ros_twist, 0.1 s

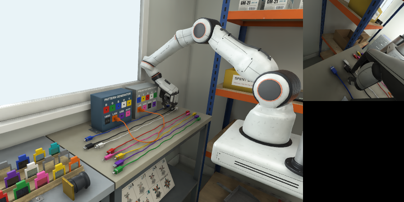R 614 -228 27, 4 -6 -100, -93 -36 -1, 5, tips 22 47 177, 22 86 178, 9 62 105, -14 57 94, -30 55 84. Base. Camera 6 783 427, 56 -77 -30, -79 -60 6

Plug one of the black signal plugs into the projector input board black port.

twist: {linear: {x: 0.000, y: 0.000, z: -0.011}, angular: {x: 0.00, y: 0.00, z: 0.00}}
gripper: {position: 0.006}
thumb: {thumb_x: 0.000, thumb_y: 0.000, thumb_z: 0.000}
index: {index_x: 0.000, index_y: 0.000, index_z: 0.000}
middle: {middle_x: 0.000, middle_y: 0.000, middle_z: 0.000}
ring: {ring_x: 0.000, ring_y: 0.000, ring_z: 0.000}
little: {little_x: 0.000, little_y: 0.000, little_z: 0.000}
cmd_vel: {linear: {x: 0.000, y: 0.000}, angular: {z: 0.00}}
